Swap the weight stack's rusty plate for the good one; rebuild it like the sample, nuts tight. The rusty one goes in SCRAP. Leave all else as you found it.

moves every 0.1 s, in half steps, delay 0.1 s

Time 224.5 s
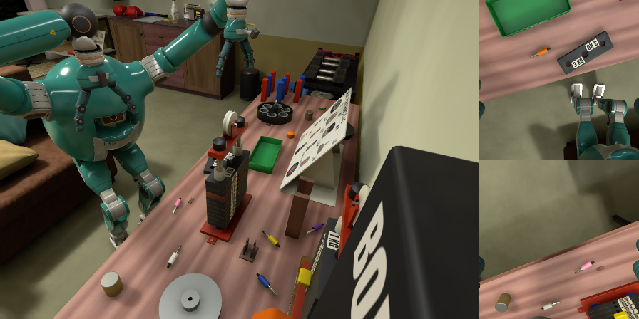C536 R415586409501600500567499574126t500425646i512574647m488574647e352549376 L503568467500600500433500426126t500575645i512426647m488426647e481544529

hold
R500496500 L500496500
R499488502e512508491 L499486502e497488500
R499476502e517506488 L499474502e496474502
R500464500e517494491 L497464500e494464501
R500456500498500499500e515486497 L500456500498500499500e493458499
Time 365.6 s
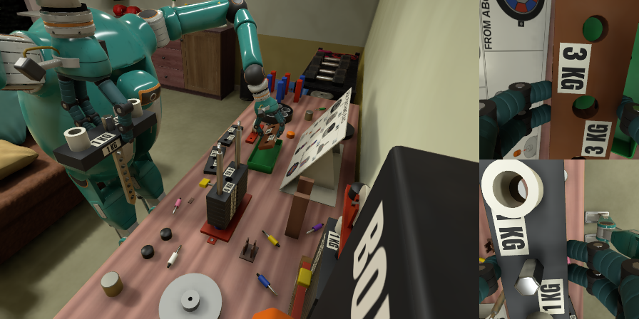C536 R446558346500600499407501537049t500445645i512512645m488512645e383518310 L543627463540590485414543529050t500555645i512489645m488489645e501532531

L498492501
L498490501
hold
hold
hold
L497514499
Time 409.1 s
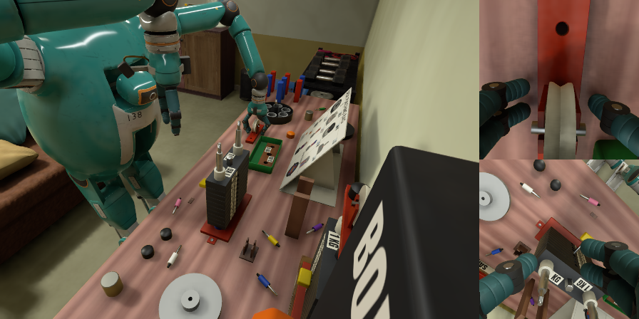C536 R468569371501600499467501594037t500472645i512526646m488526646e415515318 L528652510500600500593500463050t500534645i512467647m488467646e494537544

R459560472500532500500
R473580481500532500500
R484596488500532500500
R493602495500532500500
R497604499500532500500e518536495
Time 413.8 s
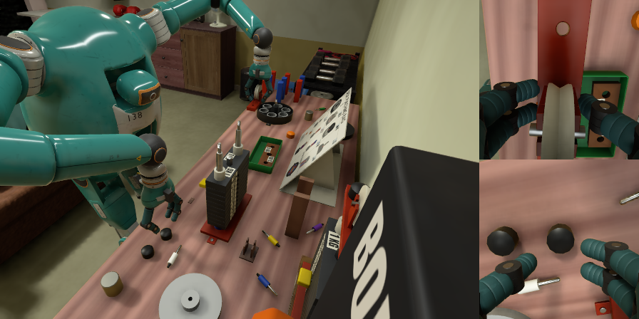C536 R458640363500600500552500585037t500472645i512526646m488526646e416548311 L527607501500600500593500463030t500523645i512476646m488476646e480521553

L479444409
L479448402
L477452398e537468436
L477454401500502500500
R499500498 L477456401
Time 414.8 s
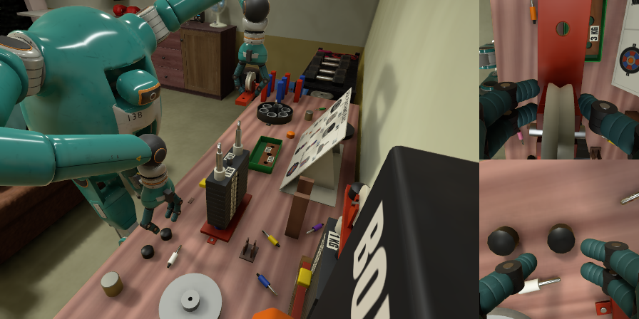C536 R458640363500600500552500585037t500472645i512526646m488526646e416548311 L515579449500600501593500463030t500523645i512476646m488476646e496507519

L476466396e507480407
L475472395e501482403
L475486395
L476490392
L476496392
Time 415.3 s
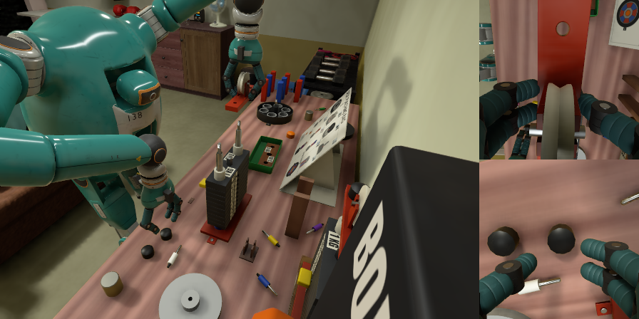C536 R458640363500600500552500585037t500472645i512526646m488526646e416549311 L509572421500600501593500463030t500523645i512476646m488476646e498502493

L476500392
L476500399
L479500409
L483500429
L491504455
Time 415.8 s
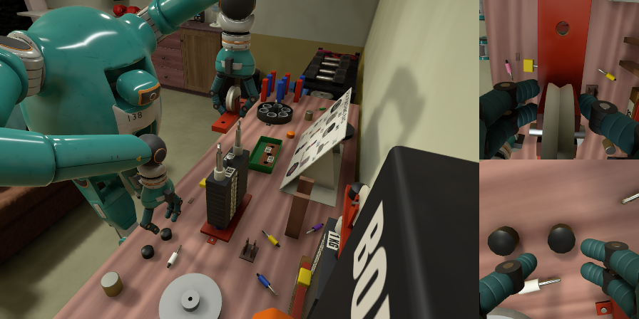C536 R458640363500600500552500585037t500472645i512526646m488526646e416549311 L503572393500600501593500463030t500523645i512476646m488476646e494506466

L495510480
L499520494
L502520499
L500510500
hold
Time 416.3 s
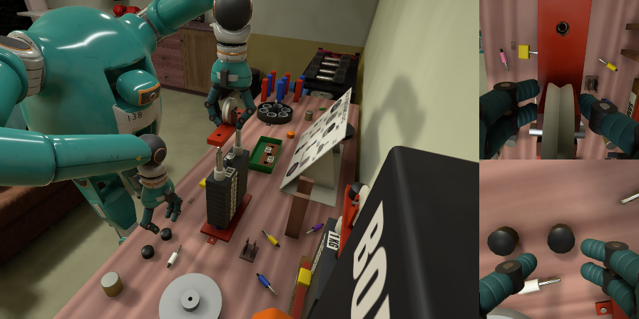C536 R458640363500600500552500585037t500472645i512526646m488526646e416549311 L501575386500600501593500463030t500523645i512476646m488476646e492509459

hold
hold
hold
L501504502501500502500
L502510503
L501512502
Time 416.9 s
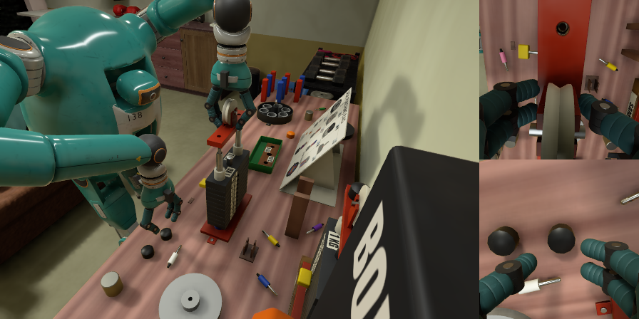C536 R458640363500600500552500585037t500472645i512526646m488526646e416548311 L501576386500600501593500463030t500523645i512476646m488476646e492509460

L501510502
L500506500
hold
hold
hold
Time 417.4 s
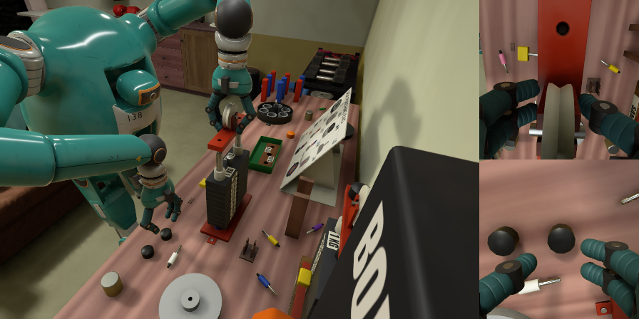C536 R458640363500600500552500585037t500472645i512526646m488526646e416549311 L501579387500600501593501463030t500523645i512476646m488476646e493510460

L500508500
L500520500
L500526500
L500522500
L498512501
hold
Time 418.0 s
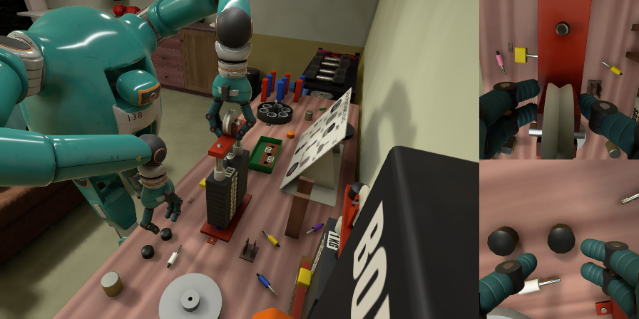C536 R458640363500600500552500585037t500472645i512526646m488526646e416549311 L502584387500600501593501463030t500523645i512476646m488476646e494513459

hold
hold
Lt500487496i500511497m500511497
L500498500t500501500i500501500m500501500
L500496500t500501500i500499500m500499500
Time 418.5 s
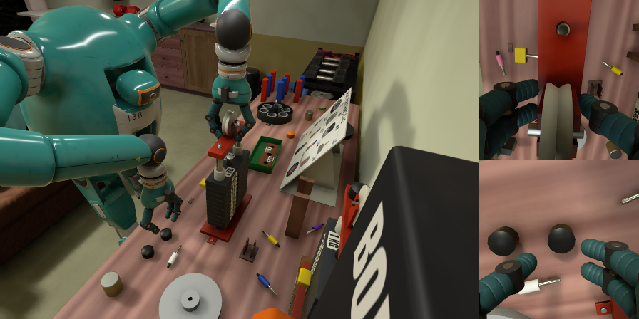C536 R458640363500600500552500585037t500472645i512526646m488526646e416549311 L501584387500600501593501463030t500523645i512476646m488476646e494513459

L500496500t500502500i500497500m500497500
L500484500498500501500t500502500i500496500m500496500
L500470500499500503500t500503500i500496500m500496500
L502452499502500503500t500503500m500498500
L501444497502500503500t500503500m500499500e485478494
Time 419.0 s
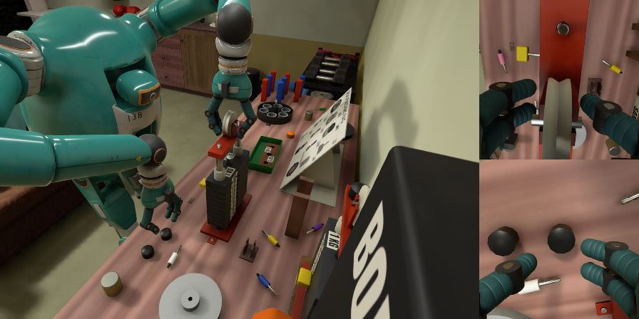C536 R458640363500600500552500585037t500472645i512526646m488526646e416549311 L501580387499600500593501463039t500528645i512472647m488472646e494511460

L499450498502502503500m500499500e485478494
L500464500
L500480500t500501500
hold
hold
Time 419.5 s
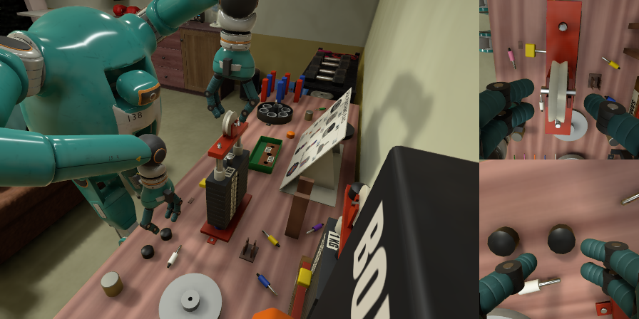C536 R458640363500600500552500585037t500472645i512526646m488526646e416549311 L501569386497600502592504462043t500530645i512471647m488471646e491507459

hold
Lt500495500i500505500m500505500
hold
Lt500495500i500505500m500505500
Lt500495500i500505500m500505500
Lt500495500i500505500m500505500
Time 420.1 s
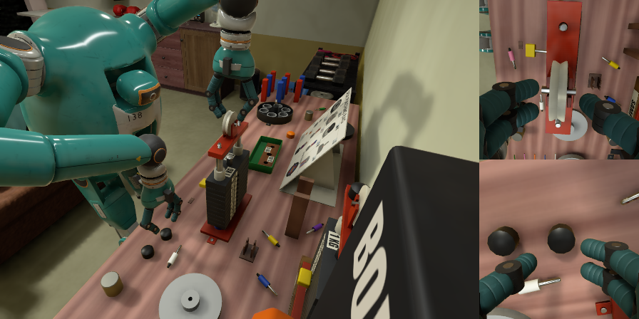C536 R458640363500600500552500585037t500472645i512526646m488526646e416549311 L501569386497600502592504462033t500526645i512475647m488475646e491507459

Lt500495500i500505500m500505500
Lt500495500i500505500m500505500
Lt500495500i500505500m500505500
Lt500495500i500505500m500505500
Lt500495500i500505500m500505500
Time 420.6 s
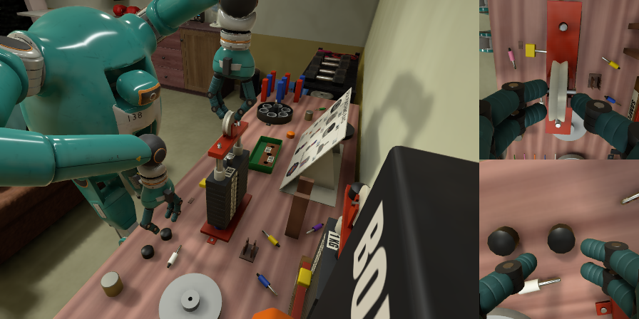C536 R458640363500600500552500585037t500472645i512526646m488526646e416549311 L501569386497600502592504462018t500518645i512483647m488483646e491507459

Lt500495500i500505500m500505500
Lt500495500i500505500m500505500
Lt500498499i500502499m500502499
Lt500492496i500507497m500506497
Lt500486493i500511495m500510495
Lt500484493i500512495m500511496
L500494500i500512495m500511496
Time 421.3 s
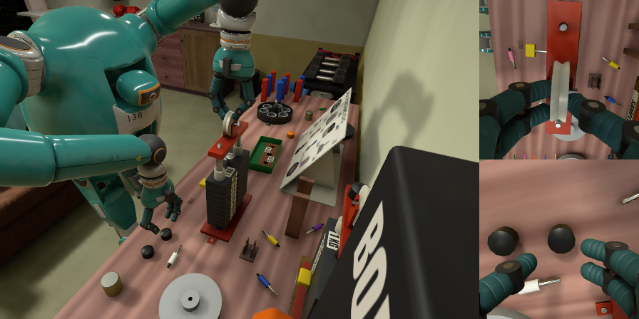C536 R458640363500600500552500585037t500472645i512526646m488526646e416549311 L501569386497600502592504462010t500514645i512487647m488487646e491507459

L500482500
L500464500m500512495
L500448500
L500444504
L501450511
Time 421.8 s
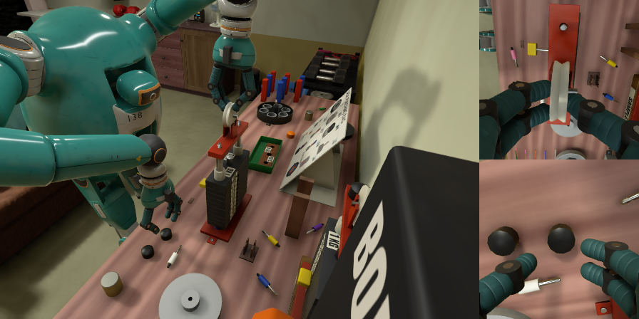C536 R458640363500600500552500585037t500472645i512526646m488526646e416549311 L501562386497600502592504462009t500513645i512487646m488487646e489505459

L505464525
L510480543
L516490565
L518496586
L521500598
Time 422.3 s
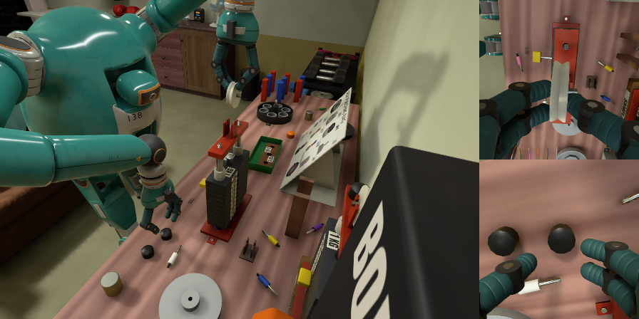C536 R458640363500600500552500585037t500472645i512526646m488526646e416549311 L503554396497600502592504462009t500513645i512487646m488487646e491500468

L521500603
L522500605e509492603
L523500606e503494599
L522500605
L522500605
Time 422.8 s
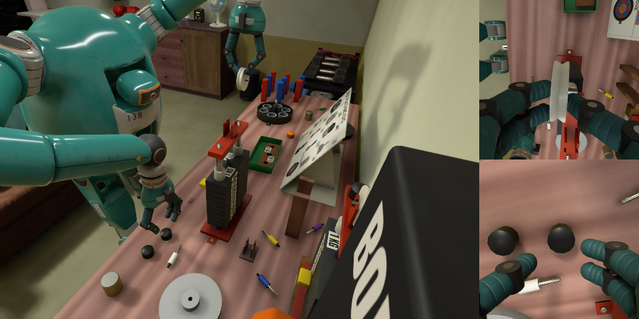C536 R458640363500600500552500585037t500472645i512526646m488526646e416548311 L509554424497600501592504462009t500513645i512487646m488487646e495497496

L523498602
L521500598
L519500583
L514500561
L508500535
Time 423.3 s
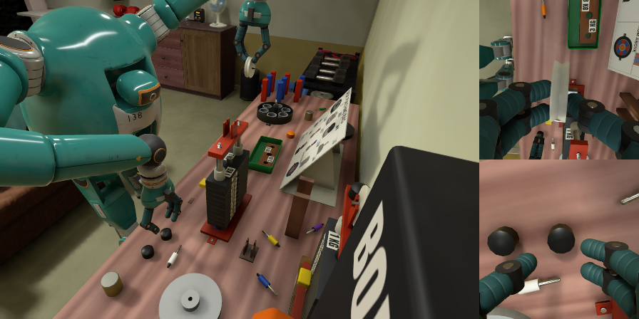C536 R458640363500600500552500585037t500472645i512526646m488526646e416549311 L514554450496600501592504462009t500513645i512487646m488487646e492501520

L503500514
hold
hold
R498512501506502499500
R498522501511502499500
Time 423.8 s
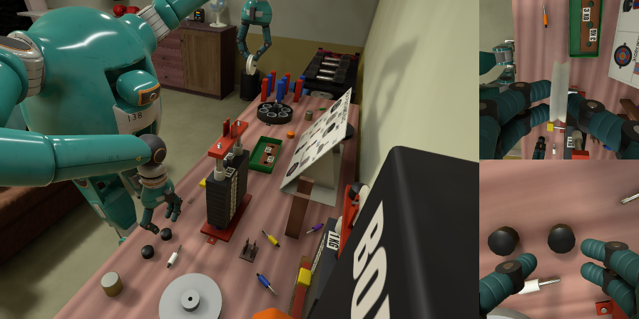C536 R458640363500600500553500585037t500472645i512526646m488526646e416549311 L516554455496600502592504462009t500513645i512487646m488487646e492502523

R497530499513502499500
R498534501513502499500
R498538501509500500500
R500536500
R500522500
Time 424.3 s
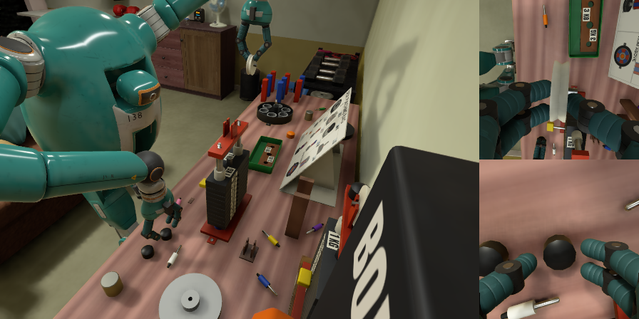C536 R458648363501599510554491584037t500472645i512526646m488526646e412553310 L515554455496600502592504462009t500513645i512487646m488487646e492502523

hold
hold
Rt500504500i500497500m500496500
Rt500505500i500496500
Rt500505500i500496500m500496500
Rt500505500i500496500m500496500
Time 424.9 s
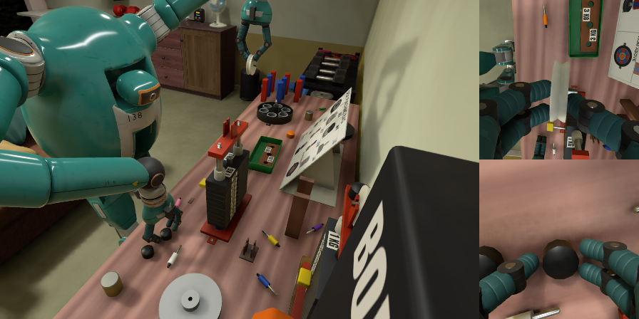C536 R458651363501599510554491584032t500475645i512524646m488524646e413555310 L516554455496600502592504462009t500513645i512487646m488487646e492502523

Rt500505500i500496500m500496500
Rt500499500i500496500m500501500
Rt500501500i500501500m500499500
Rt500507498i500497499m500495499
Rt500514495i500492497m500490497
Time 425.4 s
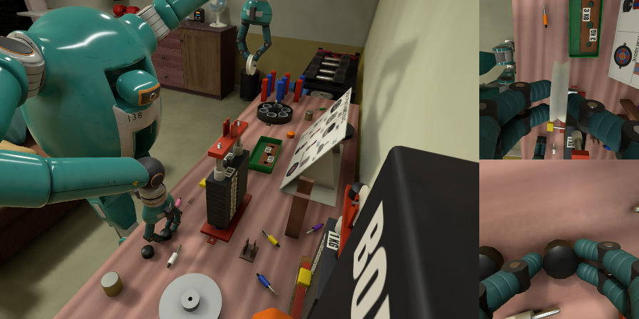C536 R458651363501599510554491584027t500477646i512521646m488522647e413555310 L516554455496600502592504462009t500513645i512487646m488487646e492502523

Rt500512496
R500498500t500511496i500491498m500490497
R500482500t500511496
R500460500500498500500t500512496m500490497
R501434502499490498500i500491497
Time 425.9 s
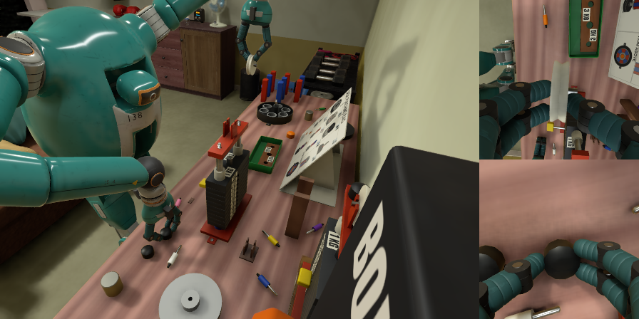C536 R458649363501599510554491584024t500480645i512520646m488521646e413554310 L516554455496600502592504462009t500513645i512487646m488487646e492502523

R501412502499478498500m500489497e489440497
R502398499496462497500
R500392500496450497500t500514495i500490497
R499394503496448500500t500515494i500489496m500488496
R501392502495446498500t500516494m500487496
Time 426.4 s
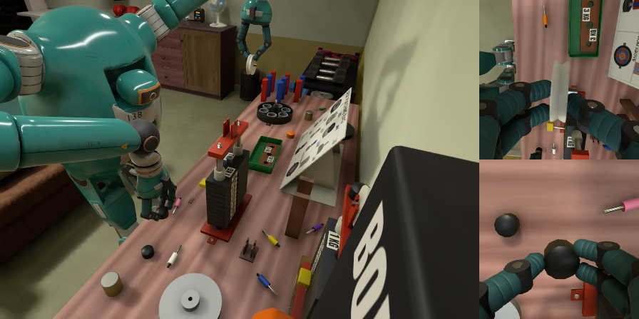C536 R458625363501600508529492595023t500480645i512520646m488521646e409539309 L516554455496600502592504462009t500513645i512487646m488487646e491502523

R503392501496446497500
R503392501497446499500
R501392502496446500500e489450509
R502394503496446500500e491452509
R509398509497446499500e503458514
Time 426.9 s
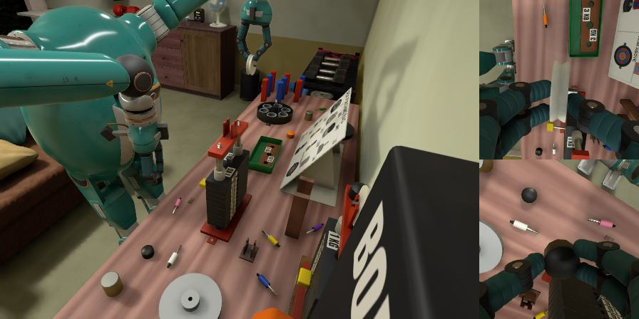C536 R457596364500600504479496598023t500480645i512520646m488521646e405525310 L515554455496600502592504462009t500513645i512487646m488487646e491502523

R518404513497446502500
R531420522497446502500 L500498500
R544436533497446502500
R558456543497446502500
R570468552497446502500
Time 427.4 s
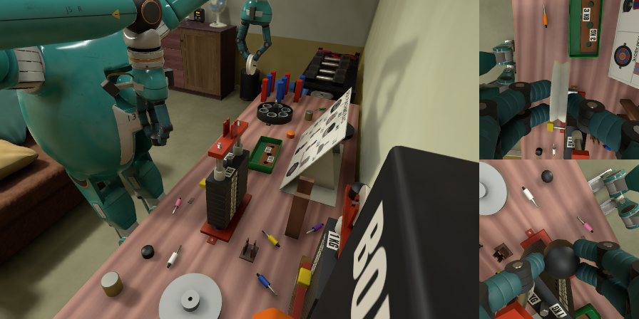C536 R463572369498600500434499575023t500480645i512520646m488521646e412517316 L515554455496600502592504462009t500513645i512487646m488487646e492502523

R580484561497446502500e593494556
R586494564498446501500e593498565
R587500566498446501500e590506571 Le496494500
R586502564497448502500e584510577
R586500564497446502500e576510583
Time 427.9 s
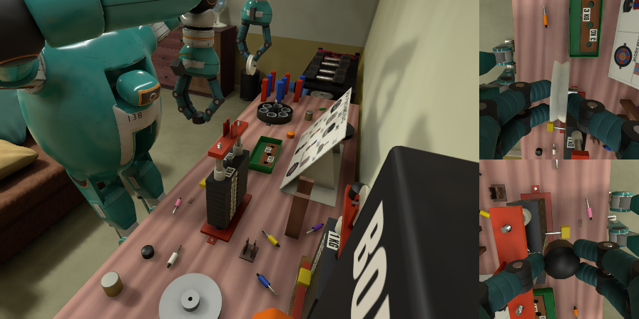C536 R485567385496600496405498533023t500480645i512520646m488521646e437516332 L516554455496600502592504462009t500513645i512487646m488487646e491501523

R580502561497446504500e567512584
R568502552499446503500e551510575
R551504538499446503500
R531512522498446505500
R515524510498448505500
